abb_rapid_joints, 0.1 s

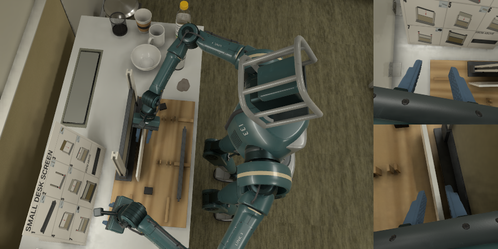R joints 84 30 -111 92 -87 34 -35, 495 -18 76, 16 53 -83, 98 1 19, 36. L joints 71 66 -62 102 73 -73 -157, 549 338 253, 52 -10 -85, -19 -98 0, 50. Torso joints 379. Base. Camera 317 510 1443, -1 -41 -91, -100 -8 4
T_ROB_R: MoveAbsJ [84.3,30.1,-110.7,92.3,-87.3,33.8,-35.4], vmax, fine, tool0;
T_ROB_R: g_MoveTo 35.5;
T_ROB_L: MoveAbsJ [71.5,66.3,-61.9,102.2,73.0,-72.8,-156.7], vmax, fine, tool0;
T_ROB_L: g_MoveTo 49.6;
Set_torso [378.9];
Set_base [0.0,0.0,0.0];

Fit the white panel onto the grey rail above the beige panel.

T_ROB_R: MoveAbsJ [84.5,30.4,-111.7,94.4,-90.2,32.8,-32.0], vmax, fine, tool0;
T_ROB_R: g_MoveTo 0.0;
